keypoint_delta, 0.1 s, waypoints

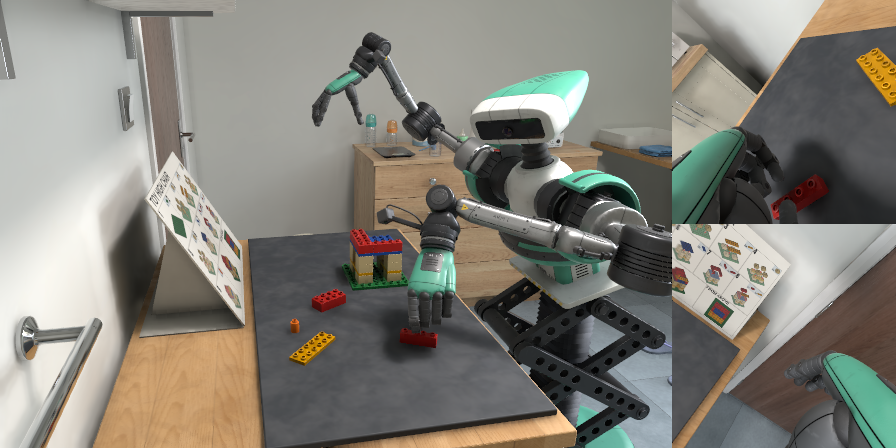R 7 203 1454, 0 100 1, -98 0 -18, 96, tips 15 -12 123, 21 106 124, 4 106 125, -13 107 122, -28 104 102. L 143 469 813, 0 100 0, 32 0 95, 10, tips 18 -29 107, 18 -65 108, 7 -43 74, -10 -41 66, -21 -39 60. Base. Camera 513, 0 32 95, 100 1 0

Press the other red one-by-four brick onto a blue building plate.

R500500500500500499500501500t500500500 L501502500497500496500500505t502500500i500501500m500500499r500500500l500500500 B500500500
